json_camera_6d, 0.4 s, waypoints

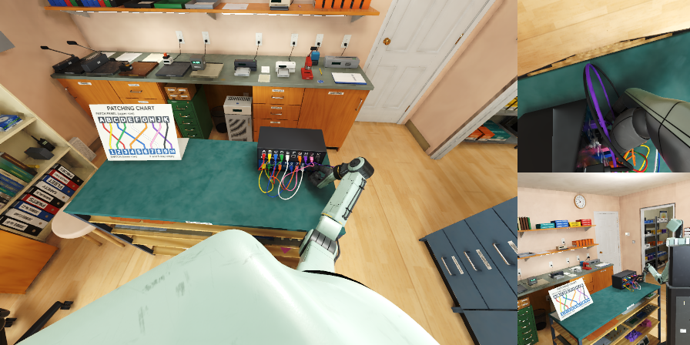R 262 -15 884, -59 -44 68, -4 85 52, 0, tips 16 51 147, 21 74 150, 8 54 76, -14 51 68. Base. Head 59 52. Camera 1606, 0 -62 -79
{"arm": {"position": [0.262, -0.015, 0.884], "rotation": [0.808, -0.281, 0.518, -0.037, 0.854, 0.519], "gripper": 0.000, "thumb": [0.016, 0.051, 0.147], "index": [0.021, 0.074, 0.150], "middle": [0.008, 0.054, 0.076], "ring": [-0.014, 0.051, 0.068]}, "base": [0.000, 0.000, 0.000], "head": [1.030, 0.907]}

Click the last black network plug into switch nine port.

{"arm": {"position": [0.261, -0.020, 0.888], "rotation": [0.771, -0.307, 0.557, -0.032, 0.856, 0.516], "gripper": 0.000, "thumb": [0.024, 0.079, 0.133], "index": [0.027, 0.042, 0.136], "middle": [0.008, 0.054, 0.076], "ring": [-0.014, 0.051, 0.068]}, "base": [0.000, 0.000, 0.000], "head": [1.029, 0.907]}
